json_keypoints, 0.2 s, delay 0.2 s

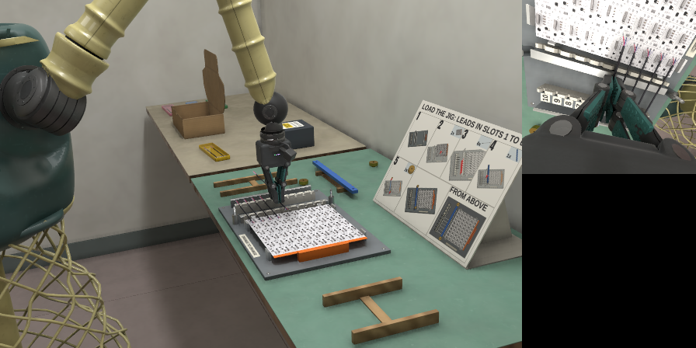R 493 -519 63, 0 0 -100, -86 51 0, 2. Base. Camera -597 -1501 642, 68 65 -33, 67 -74 -7
{"arm": {"points": [493.0, -518.3, 183.0, 502.3, -524.3, 63.0, 483.2, -513.0, 63.0]}, "base": [0.0, 0.0, 0.000]}

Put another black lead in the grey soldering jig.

{"arm": {"points": [492.4, -515.9, 168.5, 501.8, -521.7, 48.6, 484.6, -511.5, 48.4]}, "base": [0.0, 0.0, 0.001]}
